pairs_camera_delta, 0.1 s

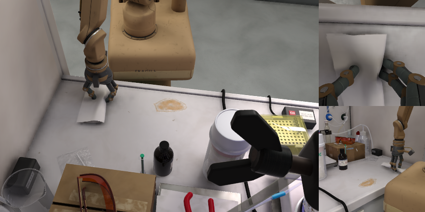R -174 -30 958, -2 64 77, 100 5 -1, 31, tips 0 -26 123, 10 22 123, -10 15 123. Camera 1638, 2 -64 -77

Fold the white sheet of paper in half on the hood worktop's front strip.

position x=+1 y=+1 z=+1 rotation rx=+0.1 ry=+0.1 rz=-0.1 grip=-15 thumb thumb_x=+0 thumb_y=+5 thumb_z=-1 index index_x=+0 index_y=-2 index_z=-1 middle middle_x=+0 middle_y=-4 middle_z=-1
